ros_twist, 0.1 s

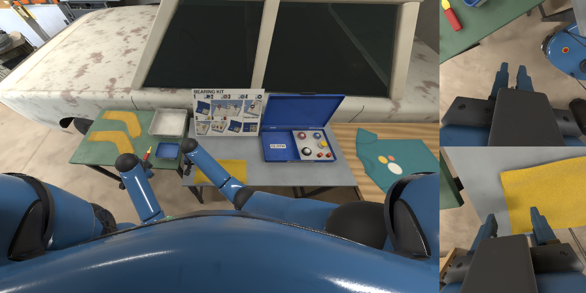R 413 130 58, 0 0 -100, -2 -100 0, 60. L 352 361 104, 16 8 -98, -66 -74 -16, 18. Base. Head 0 60. Camera 97 0 828, 50 0 -87, 0 -100 0

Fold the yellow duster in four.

right_twist: {linear: {x: -0.002, y: -0.012, z: -0.094}, angular: {x: 0.00, y: 0.00, z: -0.05}}
right_gripper: {position: 0.060}
left_twist: {linear: {x: 0.000, y: 0.000, z: 0.000}, angular: {x: 0.00, y: 0.00, z: 0.00}}
left_gripper: {position: 0.018}
cmd_vel: {linear: {x: 0.000, y: 0.000}, angular: {z: 0.00}}
head: {pan: 0.00, tilt: 0.00}
